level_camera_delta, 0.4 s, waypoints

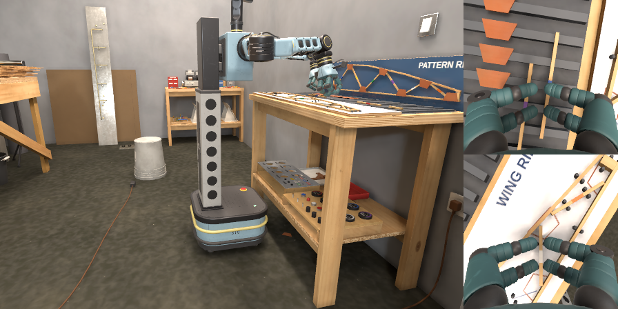R 422 101 1215, 23 95 -23, -72 0 -70, 7, tips 19 -12 109, 19 12 109, -19 11 109, -19 -12 109. L 522 112 1745, 12 94 -32, -93 -1 -37, 7, tips 19 12 109, 19 -12 109, -19 -12 109, -19 12 109. Base. Camera 998, 0 28 96, 100 0 0

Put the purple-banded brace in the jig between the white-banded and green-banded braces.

R500500500500500500501t500500500i500500500m500500500r500500500 L521505517501516499501t500500500i500500500m500500500r500500500 B500500500
